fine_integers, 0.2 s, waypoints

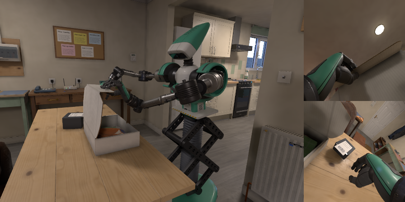R 534 -332 966, 5 0 -100, 100 -9 5, 19, tips 15 30 124, 21 64 125, 4 64 125, -13 64 121, -28 66 109. L 615 18 1085, 100 0 1, 1 0 -100, 1, tips 15 -37 124, 21 -53 125, 3 -53 126, -13 -53 122, -28 -58 109. Base. Camera 807 875 1205, -47 -86 -21, -88 48 3
53447,-33152,96554,22936,21018,586,1916,1515,2969,12427,2075,6400,12540,416,6370,12516,-1253,6412,12140,-2769,6596,10922,61499,1813,108457,-12023,11989,-12143,130,1517,-3673,12388,2133,-5299,12526,327,-5307,12567,-1252,-5298,12192,-2775,-5756,10933,0,0,0

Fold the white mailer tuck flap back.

53508,-33159,96516,22936,21020,572,1906,1512,2979,12426,2072,6396,12541,409,6412,12531,-1251,6416,12137,-2739,6599,10927,61620,1809,108567,-12048,12025,-12124,382,1516,-3424,12388,2130,-5385,12457,330,-5442,12510,-1250,-5489,12188,-2775,-6059,10934,0,5,-2
